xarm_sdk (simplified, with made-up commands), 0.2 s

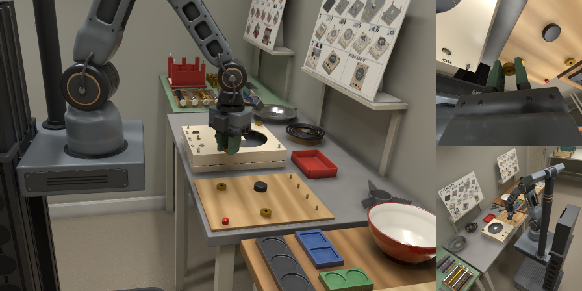R 392 -68 102, 1 0 -100, 66 -75 1, 22. Base. Camera 178 -964 501, 19 90 -40, 98 -19 5
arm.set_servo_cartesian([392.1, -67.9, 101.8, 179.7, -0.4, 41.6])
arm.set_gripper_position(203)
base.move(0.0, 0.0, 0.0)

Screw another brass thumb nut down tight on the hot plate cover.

arm.set_servo_cartesian([379.0, -54.4, 106.2, 179.7, 0.0, 68.6])
arm.set_gripper_position(1)
base.move(0.1, 0.0, 0.0)
